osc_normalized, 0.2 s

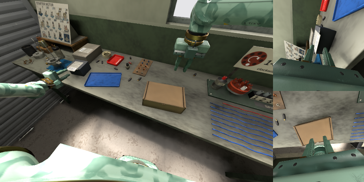R 541 -110 240, 1 0 -100, -4 -100 0, 30. L 544 618 78, 98 -6 -20, -20 0 -98, 30. Base. Camera 155 16 508, 61 13 -78, 22 -98 0

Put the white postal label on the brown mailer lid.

[0.000, 0.000, 0.000, 0.000, 0.000, 0.000, 0.45, 0.064, -0.004, 0.002, 0.000, 0.000, 0.000, 0.46, 0.000, 0.000, 0.000]
